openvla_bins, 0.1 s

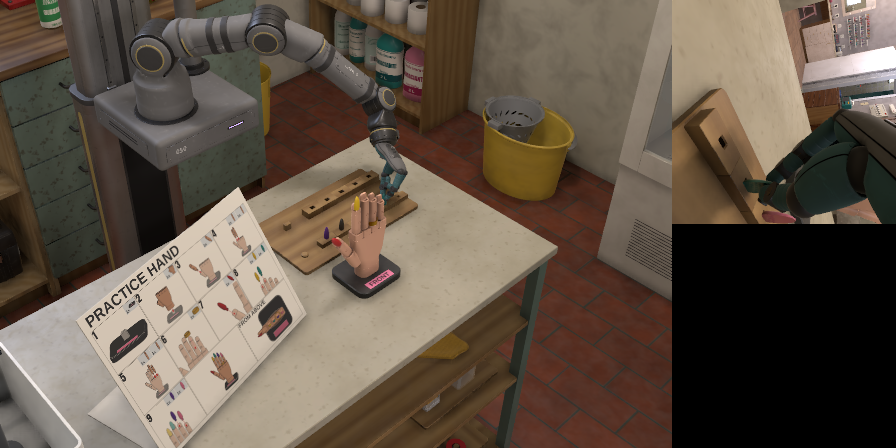R 114 -67 1978, -32 92 23, 62 39 -69, 0, tips 13 31 105, 14 45 106, 5 37 62. Base. Camera 1251, 0 -77 -63

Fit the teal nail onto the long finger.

128 128 128 128 128 128 0 128 129 127 128 126 127 128 128 127 128 128 128
